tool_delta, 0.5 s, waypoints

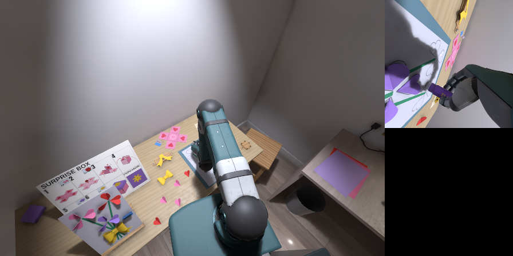R 61 900 585, 44 49 75, -88 7 47, 19, tips 15 30 124, 21 63 125, 4 64 125. Base. Camera 962, 0 78 63, 100 0 0

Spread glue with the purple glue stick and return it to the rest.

R466446521517531540485t502517495i500490497m500493497 B500500500
